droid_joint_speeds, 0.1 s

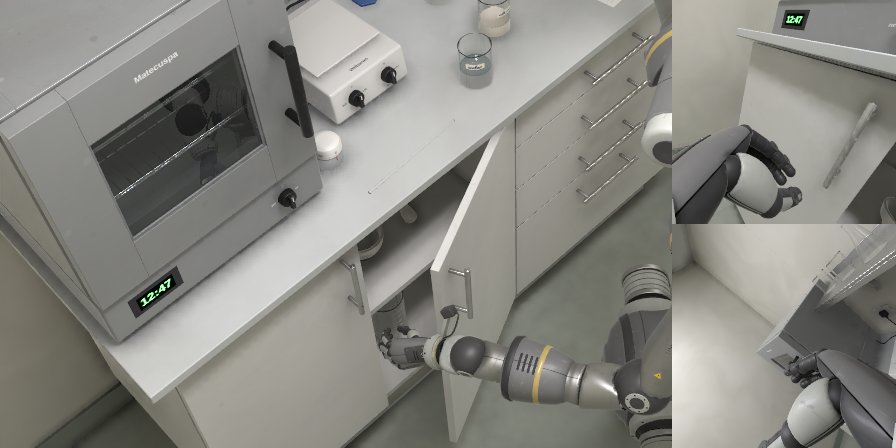R joints 73 82 20 121 -67 68 -67, 373 -265 1478, 27 96 3, 96 -27 -9, 81, tips 13 -10 103, 18 89 104, 3 90 105, -11 90 102, -24 88 86. L joints 33 13 -25 75 35 -21 51, 689 59 741, 31 -78 -54, -93 -37 0, 11, tips 13 -28 104, 18 -51 105, 3 -51 105, -10 -52 102, -23 -53 92. Torso joints 212. Camera 486 1172 2532, 15 -60 -78, -99 -7 -13

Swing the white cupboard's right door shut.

[-0.02, -0.03, 0.01, 0.01, -0.02, 0.02, 0.01, 0.00, 0.000, 0.000, 0.000, 0.000, 0.000, 0.000, 0.000, 0.000, 0.000, 0.000, 0.000, 0.000, 0.000, 0.000, 0.000, -0.66, 0.20, 0.02, 0.72, -0.25, 0.07, 0.09, 0.87, 0.000, 0.000, 0.000, 0.000, 0.000, 0.000, 0.000, 0.000, 0.000, 0.000, 0.000, 0.000, 0.000, 0.000, 0.000, 0.005]
